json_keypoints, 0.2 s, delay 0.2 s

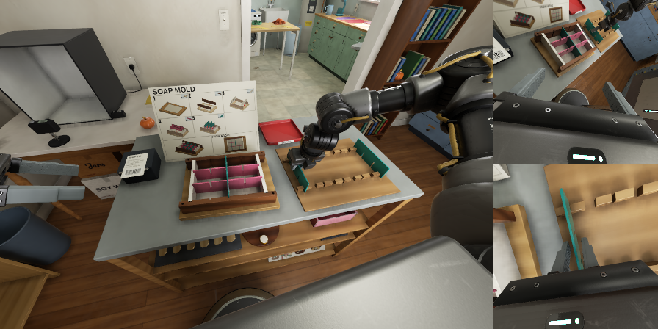R 509 -338 50, 32 -2 -95, -7 -100 0, 22. L 397 227 311, 23 -75 -63, -82 -50 29, 110. Base. Camera 126 -22 561, 65 -19 -74, -28 -96 0
{"right": {"points": [471.4, -335.4, 163.6, 510.8, -317.0, 49.8, 507.7, -359.4, 49.8]}, "left": {"points": [369.2, 316.3, 385.9, 343.9, 194.4, 329.9, 449.9, 259.3, 291.8]}, "base": [0.0, 0.0, 0.000]}

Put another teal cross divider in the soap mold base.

{"right": {"points": [471.1, -336.0, 163.2, 510.0, -327.4, 49.5, 508.4, -348.9, 49.3]}, "left": {"points": [369.4, 316.2, 385.9, 343.8, 194.5, 329.9, 450.0, 259.1, 291.8]}}
